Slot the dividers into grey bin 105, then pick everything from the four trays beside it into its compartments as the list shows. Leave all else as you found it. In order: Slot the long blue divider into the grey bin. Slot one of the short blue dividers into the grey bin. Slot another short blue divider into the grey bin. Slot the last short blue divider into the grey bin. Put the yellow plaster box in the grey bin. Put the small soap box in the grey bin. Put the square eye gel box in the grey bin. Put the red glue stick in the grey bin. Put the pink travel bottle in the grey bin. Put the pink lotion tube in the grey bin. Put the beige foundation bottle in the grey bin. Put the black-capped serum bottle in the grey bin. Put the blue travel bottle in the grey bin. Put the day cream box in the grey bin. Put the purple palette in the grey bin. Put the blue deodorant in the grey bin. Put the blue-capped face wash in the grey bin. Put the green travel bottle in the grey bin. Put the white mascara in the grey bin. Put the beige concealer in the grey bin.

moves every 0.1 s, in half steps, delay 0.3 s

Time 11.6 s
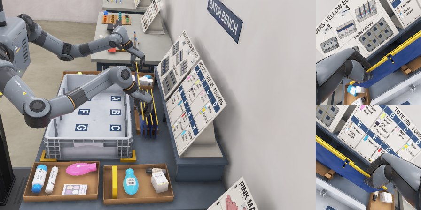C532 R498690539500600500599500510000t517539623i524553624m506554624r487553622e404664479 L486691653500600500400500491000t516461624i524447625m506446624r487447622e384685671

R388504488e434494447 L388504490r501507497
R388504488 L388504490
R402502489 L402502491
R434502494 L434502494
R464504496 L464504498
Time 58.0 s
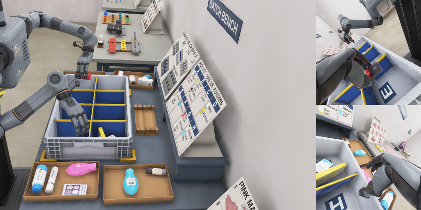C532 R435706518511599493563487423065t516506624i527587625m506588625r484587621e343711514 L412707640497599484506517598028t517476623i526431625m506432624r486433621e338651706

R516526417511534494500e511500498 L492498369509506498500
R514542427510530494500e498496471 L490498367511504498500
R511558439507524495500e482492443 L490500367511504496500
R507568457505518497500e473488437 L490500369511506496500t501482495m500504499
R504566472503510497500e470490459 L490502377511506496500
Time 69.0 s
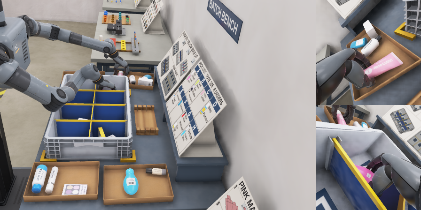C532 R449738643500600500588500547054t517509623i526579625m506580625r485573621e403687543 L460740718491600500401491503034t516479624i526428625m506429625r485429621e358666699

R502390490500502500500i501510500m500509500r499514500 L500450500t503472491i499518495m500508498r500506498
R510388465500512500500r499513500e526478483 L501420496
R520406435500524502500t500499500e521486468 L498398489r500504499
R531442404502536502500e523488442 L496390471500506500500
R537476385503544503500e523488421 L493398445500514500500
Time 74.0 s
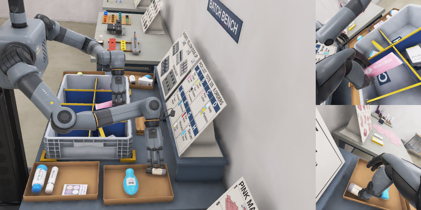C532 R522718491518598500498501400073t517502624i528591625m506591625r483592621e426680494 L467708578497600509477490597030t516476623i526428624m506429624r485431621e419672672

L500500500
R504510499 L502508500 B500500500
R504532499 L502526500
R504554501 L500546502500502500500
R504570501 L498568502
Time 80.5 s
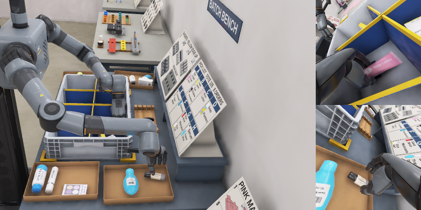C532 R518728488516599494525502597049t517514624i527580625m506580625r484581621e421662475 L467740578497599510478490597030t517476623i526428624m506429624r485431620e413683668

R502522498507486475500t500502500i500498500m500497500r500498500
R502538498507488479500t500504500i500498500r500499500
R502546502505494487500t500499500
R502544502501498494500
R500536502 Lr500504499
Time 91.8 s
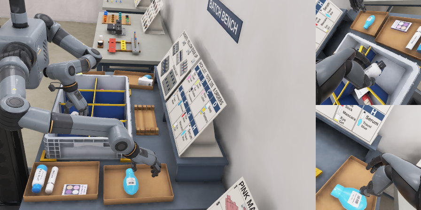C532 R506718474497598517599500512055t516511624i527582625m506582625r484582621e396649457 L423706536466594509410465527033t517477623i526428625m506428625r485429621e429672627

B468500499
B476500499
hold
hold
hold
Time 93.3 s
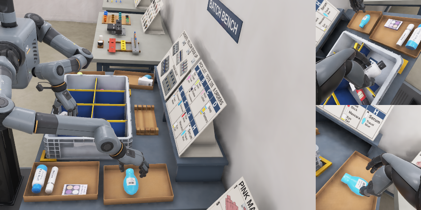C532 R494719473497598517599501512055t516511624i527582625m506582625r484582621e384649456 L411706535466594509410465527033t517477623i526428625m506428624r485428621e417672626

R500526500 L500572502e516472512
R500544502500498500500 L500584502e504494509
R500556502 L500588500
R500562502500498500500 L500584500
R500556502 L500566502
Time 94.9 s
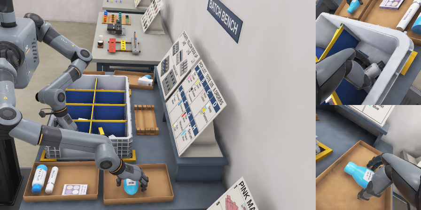C532 R494739473497598517599501514077t516500624i528593625m506593625r483593621e387661459 L411738535466594509410465528033t517477624i526428625m506428624r485428621e416674628

Rt500509500i500496500m500495500r500495500 L500472502t500501500i500498500m500498500r500497500
R500496500t500503500i500496500m500497500r500496500 L500446502t500502500i500498500m500497500r500497500e514478501
R500484500t500508499i500494499m500497499r500495500 L500414500t500508500i501493500m500493500r499493500
R498468502500498500500t501519497i499488498m500493498 L501388504i501494500m500495500
R492448507500494500500t502528495i499485498m500492498 L513384525500494498500e522454521
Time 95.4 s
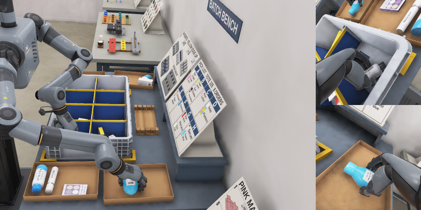C532 R494738473497598517599501514053t517511624i527581625m506581625r484580621e387661459 L411732536467594509410465527038t517480624i526425625m506425624r485425621e418672628

R485434513500488500500t502524496i499487498r500496499 L528398551498484498500i500499500e527438545
R474426525500476500500i499486499m500491499 L546432582497474495500e518452578
R462430535500466500500t502519498i499488499m500492499r500497499 L559468603497468495500
R454440541500458500500t501517498i499489499m500493499 L565490614497466495500
R450456542500456502500t501515499i499491499m500494499r500498500 L567498615497466493500
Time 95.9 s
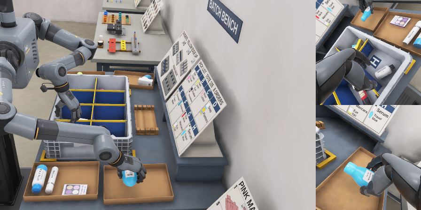C532 R491725476496599517597500523050t517512623i527579625m506579624r485577621e384652456 L416707545468595504407468518051t517487624i527420625m506420624r484419621e423660638

R450470542500454502500t501513499i499492499m500495499r500499500 L565500614497464493500
R450480542502454502500t501511499i500493499m500496499 L565502614499464494500
R447486544502454502500t501511499i500494499 L566502613500464492500e455482593
R449488544502454500500 L566500613500466492500
R449488544500454500500 L564498612500466492500
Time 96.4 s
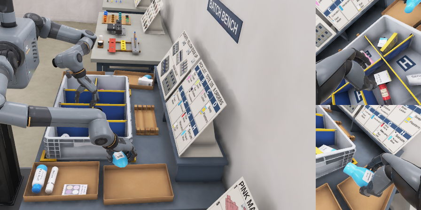C532 R478714487490599513581501559051t517511624i526579625m506579625r485577621e379644454 L434705575475596491404474488051t517487624i527420625m506420624r484419621e415660667

R447488544500454502500t501513499i500493499e500492500 L564500612500466492500e445494564
R447488544500454502500e504494501 L564500612500464492500
R449490544502454502500t501514499e506498501 L564502612502464492500
R449490544502456502500t501513499e504502501 L564500612502466492500
R450488542500456502500 L564500610502466492500
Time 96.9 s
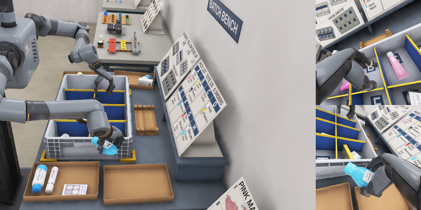C532 R465711497486599507553501585051t517511624i526579625m506579625r485577621e378642453 L450705602485598484410480461051t517487624i527420625m506420624r484419621e404656684

R447488544500454500500 L564500610502466492500
R449488544502454500500 L564500610502466490500
R449488544502454502500 L564500610504464491500
R449488544500456502500 L564500610504464493500e492490507
R449488544500456500500 L564500610504466493500e500492502
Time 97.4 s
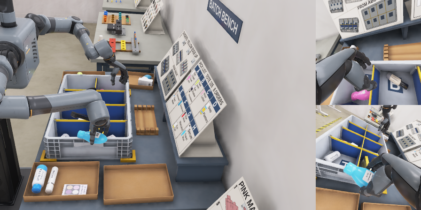C532 R450707510484599500509501600051t517511624i526579624m506579625r485577621e379643453 L469705635498598482428486432051t517487624i527420625m506420624r484419621e392651695

R447488544500456500500 L564498610506466491500e504494499
R447490544500456502500 L563500608506466491500e514496493
R450494542500456502500 L565500606506466493500
R452502541500458502500 L565508606506466493500
R457512536500462500500 L563520604506466493500
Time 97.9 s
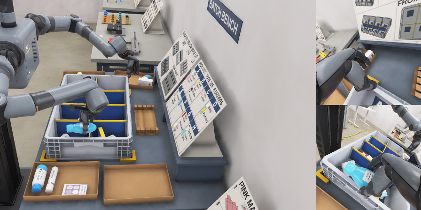C532 R438704521485599493472502596051t517511624i526579624m506579625r485577621e382645454 L485705662509599487450493414051t517487624i527420625m506420624r484419621e391650696

R470522526500474500500 L556546590505470495500
R482528515502486502500 L544570571505478495500
R492520507502494502500 L526576542505486497500
L513564517
L503538503
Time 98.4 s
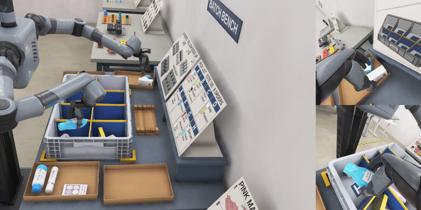C532 R428707530487598488443502582051t517511624i526579624m506579625r485577621e387652457 L501712689516599494477498403051t517487624i527420625m506420624r484419621e399653690

hold
hold
L500500498500500498500
hold
hold
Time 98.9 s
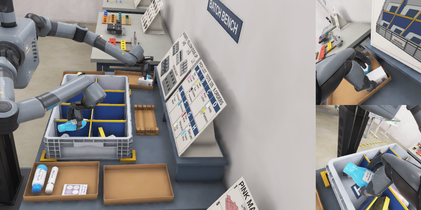C532 R427709530486598489442501581051t517511624i526579624m506579625r485577621e387654458 L504723693517598497481500402051t517487624i527420625m506420624r484419621e402659684

R500526500 L501516496500496500500e506500493
R502556500 L501532494500494500500
R502584500500498500500 L501540494
R502596500 L500538498
R500592500 L498532500
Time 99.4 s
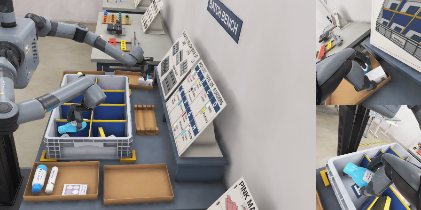C532 R427715530486598488442501581051t517511624i526579624m506579625r485577621e387657458 L504726693518598497483500401051t517487624i527420625m506420624r484419621e403660683

R498578500 L498522502
R498554502 L498512502
R500534502 L500504500
R500516500
hold
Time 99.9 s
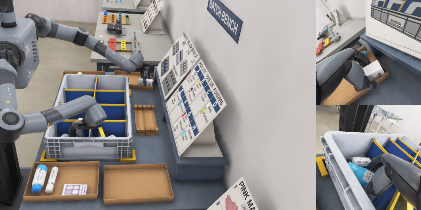C532 R427736530486598488441501581051t517511624i526579624m506579625r485577621e387666462 L504734693518598497484500401051t517487624i527420625m506420624r484419621e404663681

hold
hold
Rt501510500i500495500m500497500 Lt500497500i500503500m500502500r500503500
R500498500t500503500i500498500m500499500r500499500 Lt500491500i499508500m500508500r501509500
R500496500t500499500i500501500m500501500r500501500 Lt500488500i499512500m500512500r501512500
R500492500t500499500i500501500m500501500r500502500 Lt500488500i499512500m500512500r501513499
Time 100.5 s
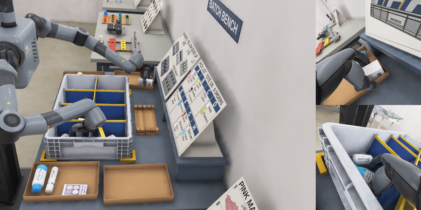C532 R427739530487598488441502581052t517511624i526579625m506579625r485577621e387668463 L504734693518598497484500401050t517487624i527420625m506421624r484420621e404664680

R500472500t500499500i500502500m500502500r500503500 Lt500499500i500501500m500499500r500505499
R500448500t500498500i500502500m500503500r500503500 L500498498t501491497i500503498m500499499r500502499
R500416500t500495500i501506500m500507500r499507500 L500488498t502478493i499509497m500502498
R498390498500502500500t500493500i501509500m500510500r499511500e501438478 L500472500t503472491i499514496m500506498r500503499
R498382483504514501500t500495500i501508500 L500452502t502475492i499515496m500506498
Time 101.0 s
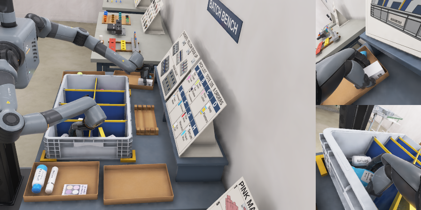C532 R427733530487598488441502581056t517508624i527581625m506581625r484580621e387666461 L504734693518598497484500401032t517478624i526430625m506429624r486432621e404663681

R495392468508528502500 L498440500t502474492i499519495m500509498
R494426454510540502500 L497428497
R493460445512548503500 L493424494500502500500e493464523
R497480450512544503500 L492438492500504502500t503473491i499517495
R495490464508532502500e481362520 L490458490500506502500
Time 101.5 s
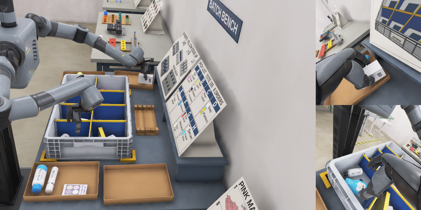C532 R427706525486599495457498590073t516502624i528591625m506591625r483591621e379643453 L504721692518598497484500401028t516475623i526431624m506431624r485431621e402659684

R497496477506524501500e516346549 L490470490500506500500
R500496480504522501500e526364559 L490472492500506500500
R501494476504524499500e507416542 L488472489500508500500
R499496469504526499500e480462516 L481470482500510500500
R497498465503528497500e462490498 L475472472500512500500
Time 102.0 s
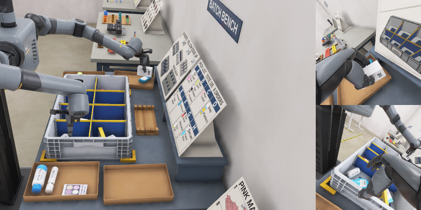C532 R426703516485599507486491599073t516502624i528591625m506591625r483591621e375606461 L501709690518598497479500402028t516475623i526431624m506431624r485431621e399653689

R497498465502530498500e455500490 L471474471500514500500
R499500465504532499500e453504490 L471478471500516502500
R500504461503538497500e446504492 L463484465500520502500
R504506454501548496500e439504497 L453490455500524502500
R504510446501554496500e440502501 L444492445500528500500
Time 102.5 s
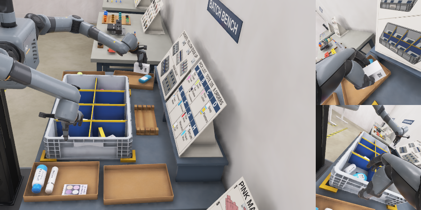C532 R426702507491599514512487598073t516502624i528591625m506591625r483591621e366602462 L495702683517598495467501405028t516475623i526431624m506431624r485431621e394649694

R505516442499556496500e446502505 L441496440498530500500
R509522439497558497500e456504505 L439498440498532500500
R515526440494560499500e464502505 L441500440500534502500
R517532442492560500500e475504503 L441502440500532502500
R519536443489560502500e487504501 L439502440500532502500
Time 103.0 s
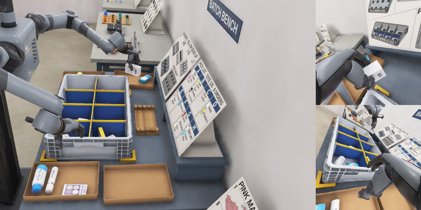C532 R428706492502599516557486581073t516502624i528591625m506591625r483591621e352602462 L481701669515598490444501417028t516475623i526431624m506431624r485431621e382645701

R519534451491552502500e504502499 L448502448500528500500
R517530461493542505500e523492499 L461502463500522500500
R518528465493536505500 L471504471498516502500
R517528469493532505500 L477508475498514502500
R514528474493528505500 L483508484
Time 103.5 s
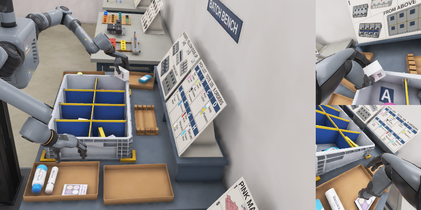C532 R432713479506599508588491547073t516502624i528591625m506591625r483591621e349603462 L467701655512598488425501434028t516475623i526431624m506431624r485431621e375642704

R511528480495524505500 L490506490500506500500
R510528482497522505500 L493508492
R512526480497522503500 L493508492500504502500
R510530482497520503500 L493506494
R510540484497518503500e554516504 L497502497500502500500
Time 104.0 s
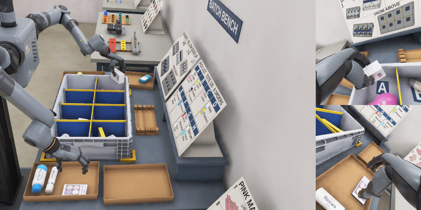C532 R437721471502600502598497520073t516502624i528591625m506591625r483591621e367598464 L462703650511598486419500441028t516475623i526431624m506431624r485431621e372641705

R507548487497514503500e551524501 L498500500
R501532494499508504500e531516501
hold
R500498500
hold
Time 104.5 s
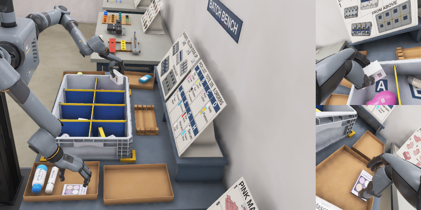C532 R439731467499600500600501506073t516502624i528591625m506591625r483591621e379602464 L461704649510598486418500442028t516475623i526431624m506431624r485431621e372641705

hold
Rt500499500i500501500m500501500r500501500 L500504500
Rt500494500i501507500m500507500r499507500 L500528500
Rt500489499i501509501m500512500r499510500 L500556500
Rt501487498i501509500m500514500r499510500 L500582500
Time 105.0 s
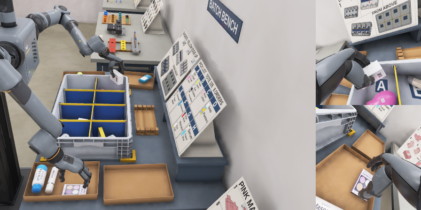C532 R439731467499600500600501506073t516502624i528591625m506591625r483591621e379602464 L461704649510598486418500442028t516475623i526431624m506431624r485431621e372641705

R500504500500500498500i501507498r499507500 L500596500e508552490
R502518500501500496500r499506500 L498594500t504473491m500508497e508546490
R502530498499500496500i500504499e503530484 L498578500
R500536498e509532488 L500556500
R500534498500500498500e510530490 L500534500
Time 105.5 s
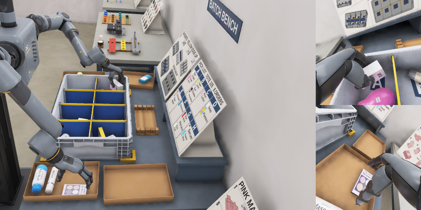C532 R439732467500600500600500506096t517487622i529602625m506607625r482604621e379603464 L461723649509599486418499442028t516475623i526431624m506431624r485431621e373650703

R500530500 L498516500
R500522502
R500512500
L500500500
hold
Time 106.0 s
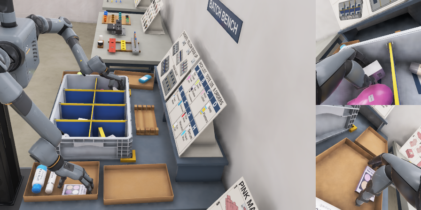C532 R439741467502600500600498506096t517487622i529606623m506607625r482607621e380612460 L461734649510598486418500442028t517475623i526431624m506431624r485432621e374657702

L502500500
hold
hold
hold
hold
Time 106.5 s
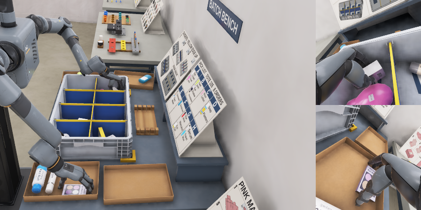C532 R440741467503600500600497506096t517487622i529606623m506607625r482607621e380613460 L461734649510598486418500442028t517475623i526431624m506431624r486432621e374657702

hold
hold
hold
hold
hold
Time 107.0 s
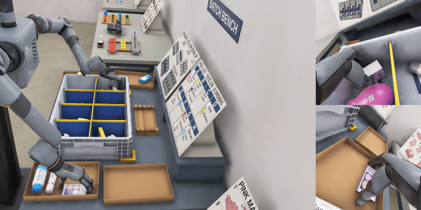C532 R440741467503600500600497506096t517487622i529606623m506607625r482607621e380613460 L461734649510598486418500442028t517475623i526431624m506431624r486432621e374657702

hold
hold
hold
Rm500501500
hold
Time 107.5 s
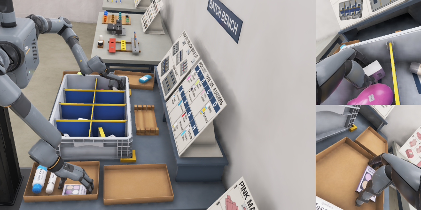C532 R440741467503600500600497506096t517487622i529606623m506607625r482607621e380613460 L461734649510598486418500442028t517475623i526431624m506431624r486432621e374657702

hold
hold
hold
hold
hold
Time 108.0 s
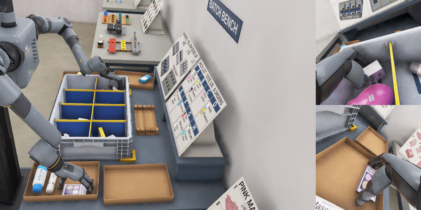C532 R440741467503600500600497506096t517487622i529606623m506607625r482607621e380613460 L461734649510598486418500442028t517475623i526431624m506431624r486432621e374657702

hold
hold
hold
hold
hold
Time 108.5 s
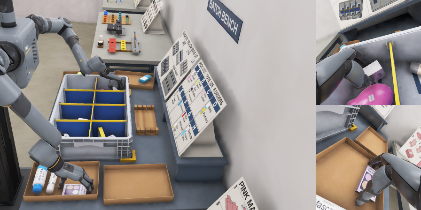C532 R440741467503600500600497506096t517487622i529606623m506607625r482607621e380613460 L461734649510598486418500442028t517475623i526431624m506431624r486432621e374657702

hold
hold
Rm500502500
hold
hold
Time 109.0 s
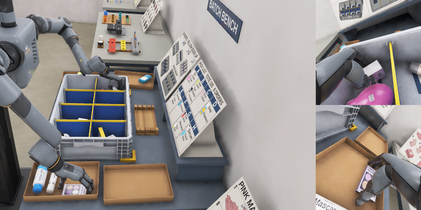C532 R440741467503600500600497506096t517487622i529606623m506607625r482607621e380613460 L461734649510598486418500442028t517475623i526431624m506431624r486432621e374657702

hold
hold
hold
hold
hold
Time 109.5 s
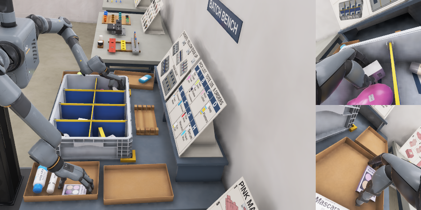C532 R440741467503600500600497506096t517487622i529606623m506607624r482607621e380613460 L461734649510598486418500442028t517475623i526431624m506431624r486432621e374657702

hold
hold
hold
Lm500509496r500503500
hold
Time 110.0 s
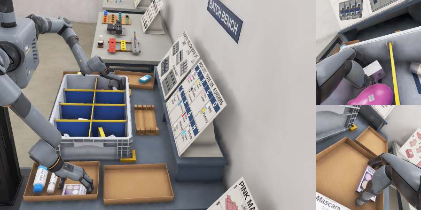C532 R440741467503600500600497506096t517487622i529606623m506607624r482607621e380613460 L461734649510598486418500442028t517475623i526431624m506431624r486432621e374657702

hold
hold
hold
hold
hold
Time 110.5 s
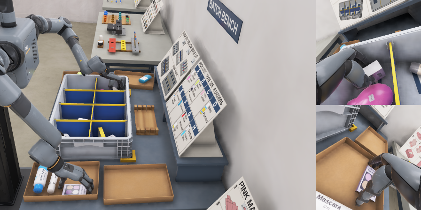C532 R440741467503600500600497506096t517487622i529606623m506607624r482607621e380613460 L461734649510598486418500442028t517475623i526431624m506431623r486432621e374657702

hold
hold
hold
hold
hold
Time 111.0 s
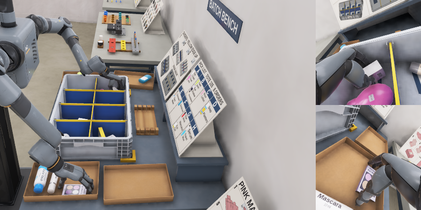C532 R440741467503600500600497506096t517487622i529606623m506607624r482607621e380613460 L461734649510598486418500442028t517475623i526431624m506431623r486432621e374657702

hold
hold
hold
hold
hold
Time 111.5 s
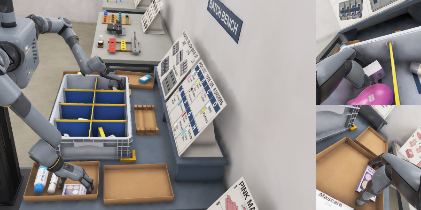C532 R440741467503600500600497506096t517487622i529606623m506607624r482607621e380613460 L461734649510598486418500442028t517475623i526431624m506431623r486432621e374657702

hold
hold
hold
hold
Lt502473491m500508497r500504499
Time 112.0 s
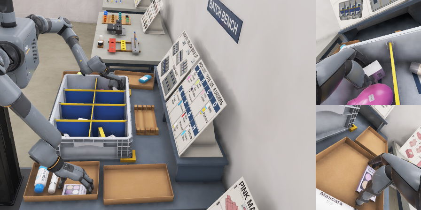C532 R440741467503600500600497506096t517487622i529606623m506607624r482607621e380613460 L461734649510598486418500442028t517475623i526431624m506431623r486432621e374657702

hold
hold
hold
hold
hold
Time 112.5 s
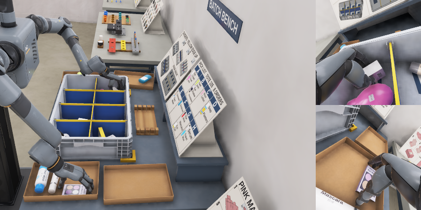C532 R440741467503600500600497506096t517487622i529606623m506607624r482607621e380613460 L461734649510598486418500442028t517475623i526431624m506431623r486432621e374657702

hold
hold
hold
hold
hold
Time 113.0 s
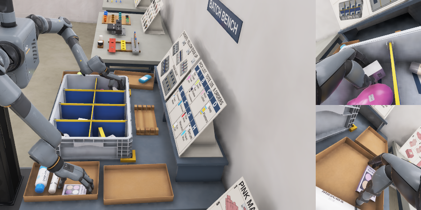C532 R440741467503600500600497506096t517487622i529606623m506607624r482607621e380613460 L461734649510598486418500442028t517475623i526431624m506431623r486432621e374657702

hold
hold
hold
hold
hold
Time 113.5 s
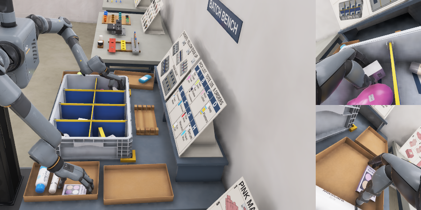C532 R440741467503600500600497506096t517487622i529606623m506607624r482607621e380613460 L461734649510598486418500442028t517475623i526431624m506431623r486432621e374657702

hold
hold
hold
hold
hold
